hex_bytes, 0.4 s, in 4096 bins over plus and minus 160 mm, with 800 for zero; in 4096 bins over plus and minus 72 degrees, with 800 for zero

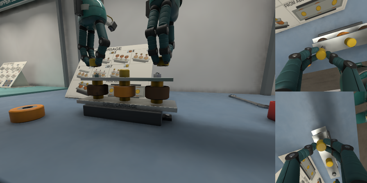R 59 -44 235, -1 100 -3, -55 -3 -84, 16, tips 0 -19 145, 12 13 146, -12 16 146. L -122 -47 289, -2 100 3, 81 3 -59, 15, tips 0 18 145, 12 -13 146, -12 -14 146. Base. Camera 101, 0 14 99, 100 0 0

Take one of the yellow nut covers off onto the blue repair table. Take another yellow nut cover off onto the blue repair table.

B846D29607ED7F5800FB98007BD81480083681280084581A74A4E48EF804806800FEA80086D8338007AC8278007B1828800800800
